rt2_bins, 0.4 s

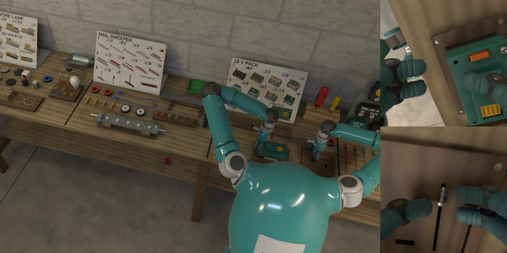R 421 -177 26, 1 1 -100, 99 17 1, 21, tips 0 -19 129, 12 19 131, -12 19 130. L 337 106 108, 0 0 -100, 93 -37 0, 33, tips 0 26 129, 12 -24 131, -12 -24 131. Base. Camera -786 299 1485, 64 10 -76, 22 -97 6

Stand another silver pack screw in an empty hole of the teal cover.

0 127 127 128 129 129 123 217 128 129 128 128 127 128 128 127 128 128 128 128 128 128 128 187 128 128 128 128 128 128 128 128 128 128 128 128
